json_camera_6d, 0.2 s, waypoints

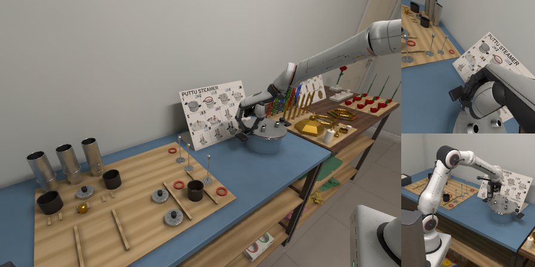R 223 -24 918, -2 87 49, -89 -24 40, 17, tips 21 47 176, 34 86 177, 8 85 177, -14 59 82, -31 58 74. Base. Camera 571, 2 -86 -50
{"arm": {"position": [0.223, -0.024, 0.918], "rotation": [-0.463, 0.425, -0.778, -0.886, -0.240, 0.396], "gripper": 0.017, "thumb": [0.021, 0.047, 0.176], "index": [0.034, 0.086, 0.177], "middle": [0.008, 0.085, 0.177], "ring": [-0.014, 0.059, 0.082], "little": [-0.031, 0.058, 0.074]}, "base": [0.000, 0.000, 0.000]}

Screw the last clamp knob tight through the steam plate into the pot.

{"arm": {"position": [0.223, -0.024, 0.917], "rotation": [-0.654, 0.371, -0.659, -0.757, -0.340, 0.559], "gripper": 0.002, "thumb": [0.022, 0.058, 0.173], "index": [0.033, 0.081, 0.176], "middle": [0.008, 0.080, 0.175], "ring": [-0.014, 0.059, 0.080], "little": [-0.031, 0.059, 0.073]}, "base": [0.000, 0.000, 0.000]}
